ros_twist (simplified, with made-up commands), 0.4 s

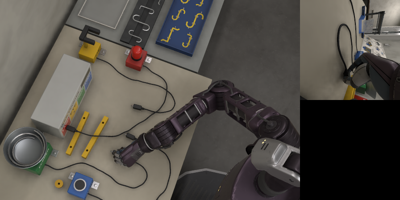R 447 80 14, 70 12 -71, -17 99 0, 5, tips 13 25 104, 13 48 105, 6 36 59, -9 34 53, -18 33 48. Base. Camera 255 343 1373, 15 -34 -93, -83 -56 7

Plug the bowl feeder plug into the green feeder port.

twist: {linear: {x: 0.007, y: -0.005, z: 0.155}, angular: {x: 0.00, y: 0.00, z: 0.00}}
gripper: {position: 0.000}
thumb: {thumb_x: 0.000, thumb_y: 0.000, thumb_z: 0.000}
index: {index_x: 0.000, index_y: 0.000, index_z: 0.000}
middle: {middle_x: 0.000, middle_y: 0.000, middle_z: -0.008}
ring: {ring_x: 0.000, ring_y: 0.000, ring_z: -0.007}
little: {little_x: -0.001, little_y: 0.000, little_z: -0.006}
cmd_vel: {linear: {x: 0.000, y: 0.000}, angular: {z: 0.000}}
